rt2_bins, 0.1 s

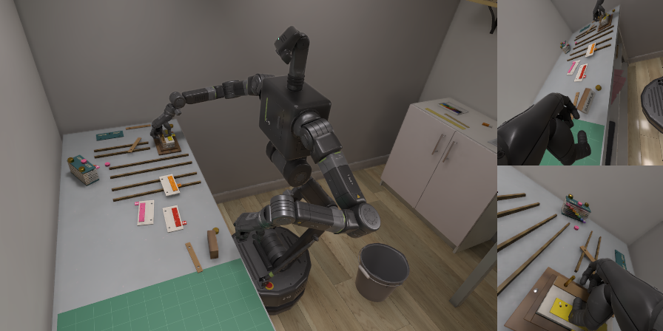R 465 -463 866, 0 12 -99, 100 -2 0, 14, tips 17 25 106, 18 66 108, 6 43 68, -10 41 61, -21 40 55. L 328 380 966, -1 0 -100, -64 77 1, 13, tips 17 -27 106, 17 -67 108, 6 -43 74, -10 -40 66, -21 -39 60. Base. Camera 653 1018 1811, -34 -72 -61, -92 39 6

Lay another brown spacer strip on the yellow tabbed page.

0 128 128 132 128 128 128 211 128 128 128 128 128 128 128 128 128 128 128 128 128 128 128 128 128 128 128 128 128 220 128 128 128 128 128 128 128 128 128 128 128 128 128 128 128 128 128 128
